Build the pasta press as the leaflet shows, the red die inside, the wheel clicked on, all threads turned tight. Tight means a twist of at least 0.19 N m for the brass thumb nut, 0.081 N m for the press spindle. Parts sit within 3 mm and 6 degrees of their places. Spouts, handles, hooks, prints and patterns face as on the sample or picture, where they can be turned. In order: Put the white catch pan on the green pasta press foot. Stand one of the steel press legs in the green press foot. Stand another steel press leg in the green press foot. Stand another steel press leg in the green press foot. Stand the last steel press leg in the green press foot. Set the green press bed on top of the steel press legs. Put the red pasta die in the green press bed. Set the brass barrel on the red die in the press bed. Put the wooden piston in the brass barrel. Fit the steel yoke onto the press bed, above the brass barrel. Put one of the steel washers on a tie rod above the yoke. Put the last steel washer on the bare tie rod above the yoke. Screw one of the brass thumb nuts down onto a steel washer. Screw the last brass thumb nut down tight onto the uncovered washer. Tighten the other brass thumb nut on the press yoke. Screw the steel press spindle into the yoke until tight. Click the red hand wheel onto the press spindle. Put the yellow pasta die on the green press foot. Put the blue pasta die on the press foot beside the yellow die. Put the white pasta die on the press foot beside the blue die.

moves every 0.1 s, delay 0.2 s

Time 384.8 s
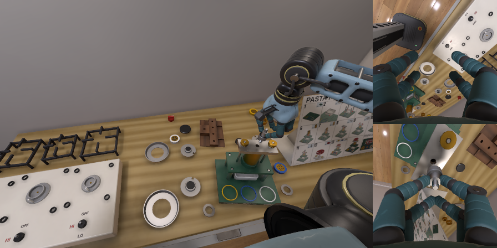C546 R568597337509599509453496588010t518487630i519513630m481505628r481495628e617547278 L419562257500600500427500568049t519533631i519467631m481467631r481533631e380540200 E471546

R496507495499500501500
R496508496
R498508498
R499507498
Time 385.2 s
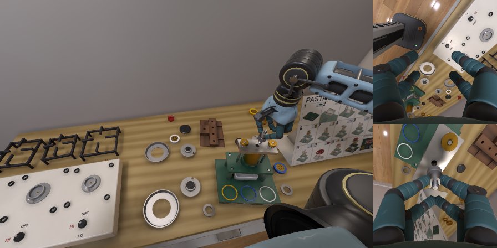C546 R568599337508599508453497588010t518487630i519513630m481505628r481495628e617547278 L419562257500600500426500568049t519533631i519467631m481467631r481533631e380540200 E471546

R500506498
R500504499
hold
hold
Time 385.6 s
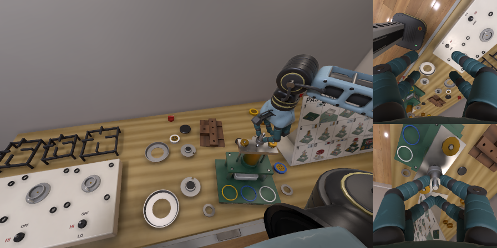C546 R567602336508599508453497588010t518487630i519513630m481505628r481495628e617547278 L419562257500600500427500568049t519533631i519467631m481467631r481533631e380540200 E471546

hold
hold
R500503498
R501506498500504500500
